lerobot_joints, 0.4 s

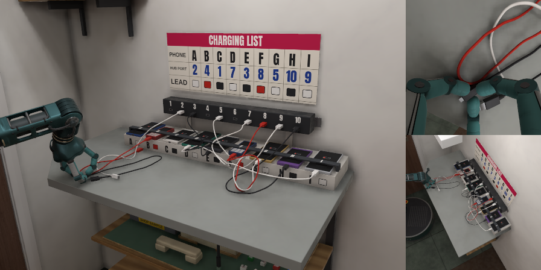R joints -3 -12 110 34 -103 52, 342 80 2, 34 7 -94, 62 -76 17, 13, tips 0 -15 136, 12 7 136, -14 8 136. Torso joints 786. Base. Camera 145 -1018 491, 46 82 -33, 87 -50 -3
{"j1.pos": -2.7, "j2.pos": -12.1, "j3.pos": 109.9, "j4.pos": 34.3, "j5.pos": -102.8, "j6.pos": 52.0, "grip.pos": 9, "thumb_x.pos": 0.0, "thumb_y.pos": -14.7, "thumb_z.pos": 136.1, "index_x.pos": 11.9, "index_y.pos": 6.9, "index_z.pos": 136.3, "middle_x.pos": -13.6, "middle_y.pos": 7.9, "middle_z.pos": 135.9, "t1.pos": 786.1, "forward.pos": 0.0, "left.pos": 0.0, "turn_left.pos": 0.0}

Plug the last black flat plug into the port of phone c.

{"j1.pos": 5.0, "j2.pos": -8.8, "j3.pos": 111.1, "j4.pos": 35.0, "j5.pos": -109.4, "j6.pos": 51.3, "grip.pos": 0, "thumb_x.pos": 0.0, "thumb_y.pos": -6.7, "thumb_z.pos": 131.0, "index_x.pos": -0.5, "index_y.pos": -0.2, "index_z.pos": 126.7, "middle_x.pos": -1.5, "middle_y.pos": 0.8, "middle_z.pos": 127.0, "t1.pos": 786.0, "forward.pos": 0.0, "left.pos": 0.0, "turn_left.pos": 0.0}
